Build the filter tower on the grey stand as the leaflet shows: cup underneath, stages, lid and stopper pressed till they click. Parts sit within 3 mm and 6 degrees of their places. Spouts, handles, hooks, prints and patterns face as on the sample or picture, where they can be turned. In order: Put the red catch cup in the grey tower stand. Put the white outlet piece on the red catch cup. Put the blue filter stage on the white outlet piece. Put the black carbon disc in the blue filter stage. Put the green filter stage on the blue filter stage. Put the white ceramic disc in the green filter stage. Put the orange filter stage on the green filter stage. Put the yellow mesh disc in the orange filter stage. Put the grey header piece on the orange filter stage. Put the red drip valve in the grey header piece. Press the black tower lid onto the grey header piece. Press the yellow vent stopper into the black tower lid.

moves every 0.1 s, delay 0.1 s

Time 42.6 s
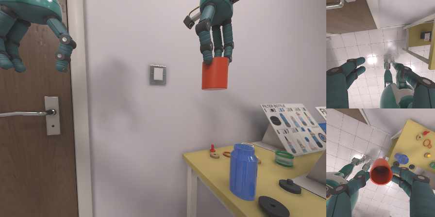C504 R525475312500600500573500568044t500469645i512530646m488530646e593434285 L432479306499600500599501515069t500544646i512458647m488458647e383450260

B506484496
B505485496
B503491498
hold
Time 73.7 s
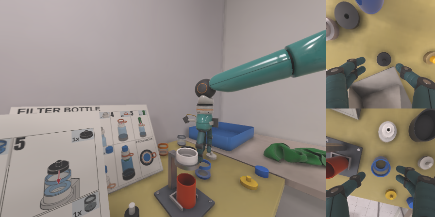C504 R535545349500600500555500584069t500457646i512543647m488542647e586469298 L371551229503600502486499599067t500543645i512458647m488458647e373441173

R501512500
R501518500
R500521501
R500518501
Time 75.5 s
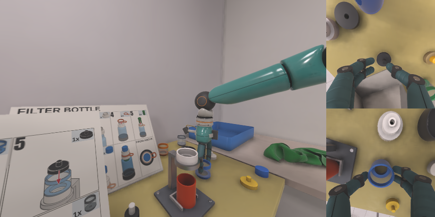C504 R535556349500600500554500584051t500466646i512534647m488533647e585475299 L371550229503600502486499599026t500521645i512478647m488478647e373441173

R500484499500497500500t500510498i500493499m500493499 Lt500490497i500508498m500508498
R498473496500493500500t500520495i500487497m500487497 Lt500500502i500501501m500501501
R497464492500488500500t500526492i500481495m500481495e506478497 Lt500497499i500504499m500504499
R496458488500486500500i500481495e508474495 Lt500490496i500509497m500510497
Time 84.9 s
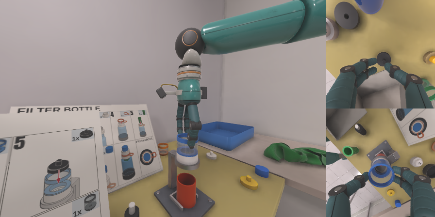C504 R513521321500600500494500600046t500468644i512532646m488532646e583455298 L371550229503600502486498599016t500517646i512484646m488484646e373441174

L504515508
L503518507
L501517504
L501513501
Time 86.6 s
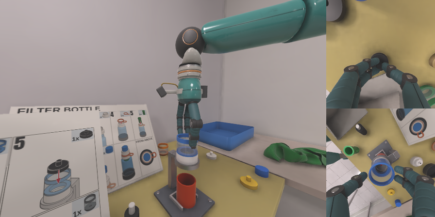C504 R513519321500600500494500600065t500459644i512541646m488540646e584454297 L373559232503600502485499599003t500511646i512489647m488492648e368444183

R514479506 L495482503500504500500t500494498i500504499e505498487
R527493512 L490470507500507500500m500502499e508497481
R538510518 L486460511500509500500t500496499m500503499e509496481
R543521521 L488454514500511500500e508497485
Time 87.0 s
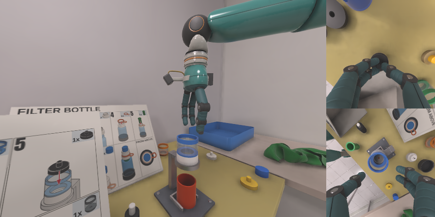C504 R522514325500600500494500600068t500457645i512542646m488542646e591453294 L370550235503600502492499600002t500509645i512489647m488491647e371443176

R542522521 L492451517500512500500e506498489
R540525519 L499451519500512499500e502500495
R540525519 L504452521500511499500e499502501
R541523520 L511454524500512500500e496503507
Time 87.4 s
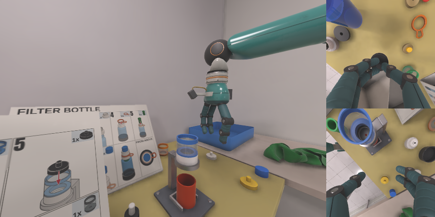C504 R541524334500600499494501600068t500457645i512542646m488542646e601458289 L367528242504600501510498599002t500510646i512489647m488492647e373443172

R540526519 L519458525500512500500e493504513
R536526518 L525461526500512500500e490504518
R530525514 L530465526500512500500
R520522509 L534469526499512500500
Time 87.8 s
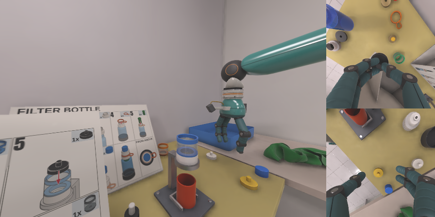C504 R558535342500600499494501600068t500457645i512542646m488542646e605464287 L376510253503600501529498596002t500510646i512489647m488492647e369444180

R509517505 L538472525499511499500
R503509502501500500500 L540475525500511499500
L541478525500512500500
L543480524500512500500
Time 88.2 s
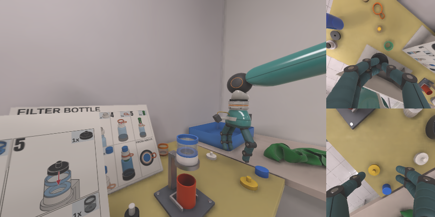C504 R562541344500600500494500600068t500457645i512542646m488542646e606466287 L393498265503600499545499589002t500510646i512489647m488492647e364446198

R499500500 L545482524500512499500
L545484524500512499500
L546485523500511500500e508500556
L547486523500511500500e515495556
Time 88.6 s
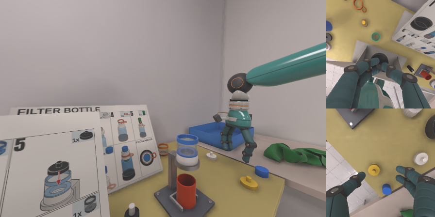C504 R562541344500600500494500600068t500457645i512542646m488542646e606466287 L412490275503600499561499579002t500510646i512489647m488492647e365447223

L548488522500512500500e519496555
L548490521500512499500e523497552
L548492521500512499500e527496549
L548493520500512500500
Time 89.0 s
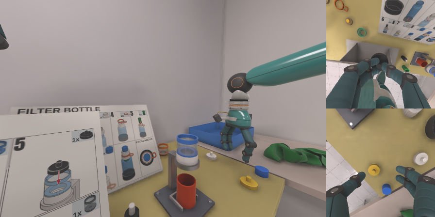C504 R562541344500600500494500600068t500457645i512542646m488542646e606466287 L434484285503600498574499567002t500510646i512489647m488492647e375445246

L549496519500512500500
L550500518501511500500
L550503517501511500500
L551505516500512499500
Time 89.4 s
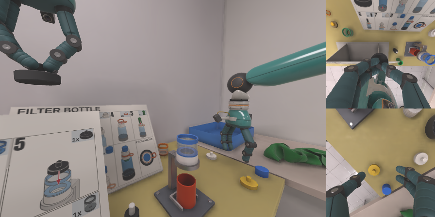C504 R562541344500600500494500600068t500457645i512542646m488542646e606466287 L455483294502600498585499553002t500510646i512489647m488492647e392444265

L550509514500512499500
L549514512501511500500e540502524
L549517510501511500500
L548520508501512500500
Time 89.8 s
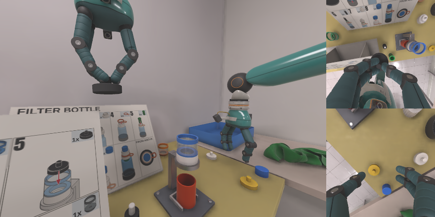C504 R562541344500600500494500600068t500457645i512542646m488542646e606466287 L478488300502600497593499537002t500510646i512489647m488492647e411445277

L548523508500512499500
L547524508500512499500
L545525508501511500500
L542526507501511500500
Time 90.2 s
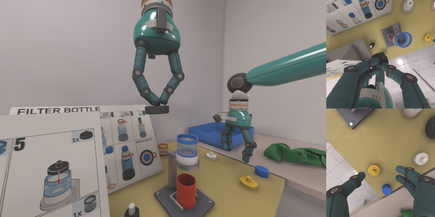C504 R562541344500600500494500600068t500457645i512542646m488542646e606466287 L499498304502600496598499519002t500510646i512489647m488492647e430451284

L537525507501510499500
L524521506501507499500
L511516505500505500500
L503508503i500505498
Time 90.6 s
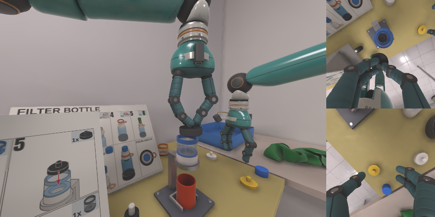C504 R561541344500600500494500600068t500457645i512542646m488542646e606466287 L513509306501600497600499506002t500510646i512489647m488492647e442456286

hold
L499500500501500499500
hold
L500500500500500500500
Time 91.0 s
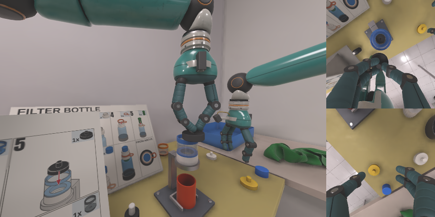C504 R561541344500600500494500600068t500457645i512542646m488542646e606466287 L513510307502600497600498504002t500510646i512489647m488492647e441457286

hold
hold
L500500506
L500501514
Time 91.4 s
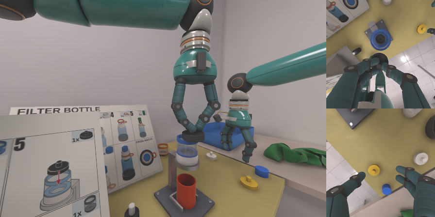C504 R562541344500600500494500600068t500457645i512542646m488542646e606466287 L513510307502600497600499504002t500510646i512489647m488492647e442457286

L500502523
L500503527
L500506523
L500509516
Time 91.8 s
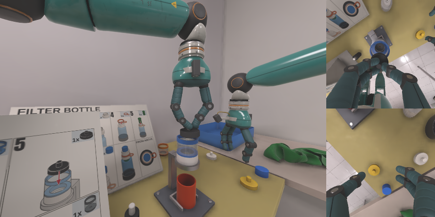C504 R562541344500600500494500600068t500457645i512542646m488542646e606466287 L513511317501600496600499504002t500510646i512489647m488492647e446458286

L500511508
L500511503
L500511500
L500511500
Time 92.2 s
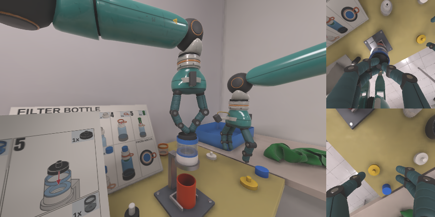C504 R562541344500600500494500600068t500457645i512542646m488542646e606466287 L513516320501600496600499504002t500510646i512489647m488492647e447461286

L500510500
L500509500
hold
hold
